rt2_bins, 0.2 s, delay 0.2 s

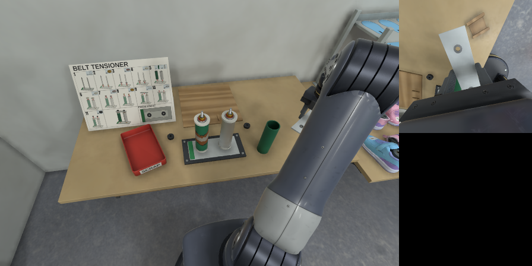R 467 -347 175, -1 0 -100, -83 -56 1, 48. Base. Head -8 51. Camera 17 142 729, 62 -9 -78, -14 -99 0

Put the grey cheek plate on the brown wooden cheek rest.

0 126 108 107 128 128 137 173 128 128 128 128 128
